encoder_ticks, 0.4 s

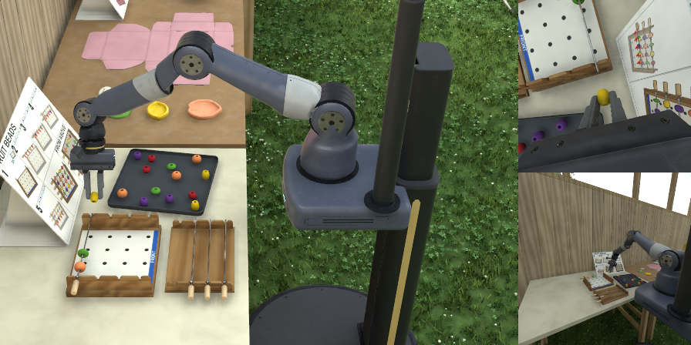R joints 8 74 44 23 66 -108, 679 -5 74, 0 36 -93, 100 0 0, 20. Torso joints 590. Base. Camera 316 1633 1376, -4 -80 -60, -100 3 2
2137,2895,2553,2309,2795,814,20,590,0,0,2048

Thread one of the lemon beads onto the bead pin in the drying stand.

2180,2971,2494,2498,2876,707,0,590,0,0,2048
